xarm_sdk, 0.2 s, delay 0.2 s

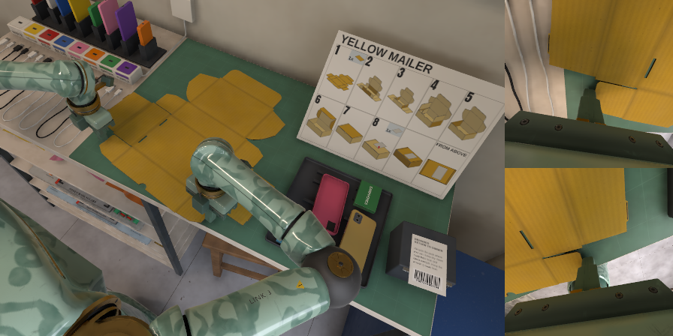R 423 -143 18, -12 -1 -99, -13 -99 2, 0. L 458 237 12, 0 1 -100, -10 -99 -1, 0. Base. Camera 171 -353 747, 49 23 -84, 51 -85 7
right.set_servo_cartesian([423.0, -143.1, 18.5, 178.7, 6.8, -7.9])
right.set_gripper_position(0)
left.set_servo_cartesian([458.5, 237.4, 12.0, -179.3, 0.1, -6.0])
left.set_gripper_position(0)
base.move(0.0, 0.0, 0.0)

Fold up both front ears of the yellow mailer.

right.set_servo_cartesian([426.8, -128.9, 50.2, 178.7, 15.3, -7.9])
left.set_servo_cartesian([458.6, 234.4, 8.6, -179.8, 0.1, -6.0])
base.move(0.0, 0.2, 0.0)
